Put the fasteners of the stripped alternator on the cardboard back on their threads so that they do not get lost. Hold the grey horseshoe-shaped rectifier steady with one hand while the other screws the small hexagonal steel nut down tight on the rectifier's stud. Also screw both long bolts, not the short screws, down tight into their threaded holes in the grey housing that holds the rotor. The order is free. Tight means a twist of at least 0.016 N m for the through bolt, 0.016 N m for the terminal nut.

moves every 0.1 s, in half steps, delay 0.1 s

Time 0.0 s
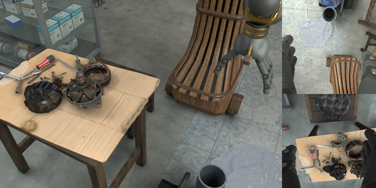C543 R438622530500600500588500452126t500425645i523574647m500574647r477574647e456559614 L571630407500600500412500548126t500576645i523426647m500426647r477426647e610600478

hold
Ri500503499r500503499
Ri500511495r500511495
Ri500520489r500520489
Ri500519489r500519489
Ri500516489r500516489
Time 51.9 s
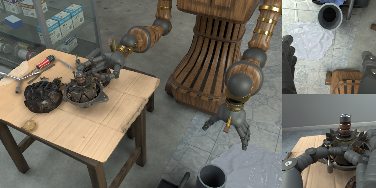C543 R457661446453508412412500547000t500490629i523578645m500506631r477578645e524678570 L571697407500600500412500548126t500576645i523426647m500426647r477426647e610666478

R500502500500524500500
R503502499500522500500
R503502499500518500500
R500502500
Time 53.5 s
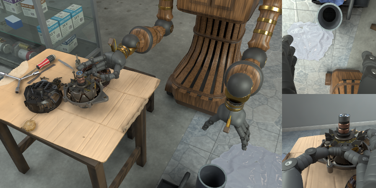C543 R457661446453508412412500548000t500490629i523578645m500506631r477578645e525678570 L571697407500600500412500548126t500576645i523426647m500426647r477426647e610666478

hold
hold
R499502502496502502500
R502502504493506503500
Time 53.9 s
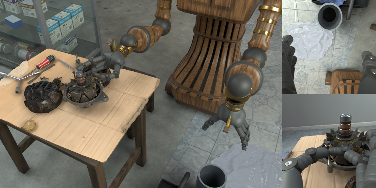C543 R457661446455507411411500545000t500490629i523578645m500506631r477578645e522678571 L571697407500600500412500548126t500576645i523426647m500426647r477426647e610666478

R503504502493512503500
R503504502493516503500
R503504502496520502500
R502504501500520500500
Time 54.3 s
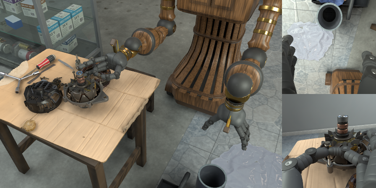C543 R457661447446501416416500554000t500491629i523578645m500506631r477578645e528678570 L571697407500600500412500548126t500576645i523426647m500426647r477426647e610666478

R501504498501518498500
R501504498500514500500
R502504501500508500500
hold
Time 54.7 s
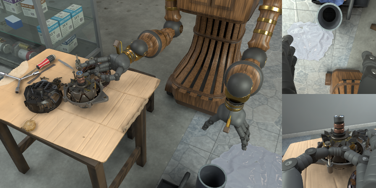C543 R457661447437501423423500563000t500491629i523578645m500506631r477578645e536678565 L571697407500600500412500548126t500576645i523426647m500426647r477426647e610666478

hold
hold
R500504500501494498500
R499504502501486498500
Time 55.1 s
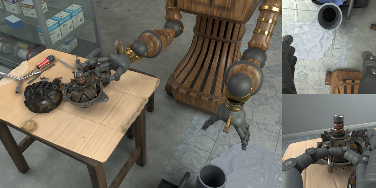C543 R457661447437501423423501563000t500491629i523578645m500506631r477578645e537677564 L571697407500600500412500548126t500576645i523426647m500426647r477426647e610666478

R499504502500480500500
R499504502500476500500
R499504502502478501500
R499504502502482501500
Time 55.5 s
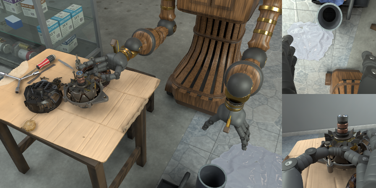C543 R457661447449501414414500551000t500491629i523578645m500506631r477578645e529678570 L571697407500600500412500548126t500576645i523426647m500426647r477426647e610666478

R499504502500490500500
hold
hold
R500504500500506500500
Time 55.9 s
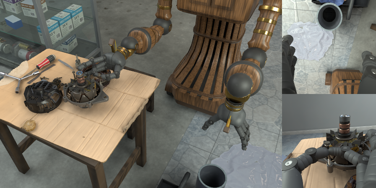C543 R457661447455501411411500545000t500491629i523578645m500506631r477578645e523678573 L571697407500600500412500548126t500576645i523426647m500426647r477426647e610666478

R502504501497512501500
R503506499497520501500
R503506499500524500500
R503506499500522500500
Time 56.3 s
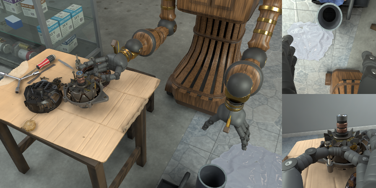C543 R457661447445500417417500555000t500491629i523578645m500506631r477578645e529678570 L571697407500600500412500548126t500576645i523426647m500426647r477426647e610666478

R501506498500518500500
R501504498501510498500
R500502500501504498500
hold
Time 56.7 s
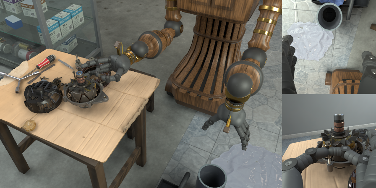C543 R457662447437500423423500563000t500491629i523578645m500506631r477578645e537678565 L571697407500600500412500548126t500576645i523426647m500426647r477426647e610666478

hold
R500504500500492500500
R499506502500484500500
R498506503500480500500
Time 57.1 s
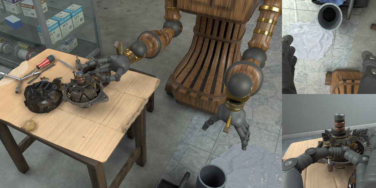C543 R457662447440500420420500560000t500491629i523578645m500506631r477578645e536678566 L571697407500600500412500548126t500576645i523426647m500426647r477426647e610666478

R499508502500480500500
R498506499500488500500
hold
R500504500
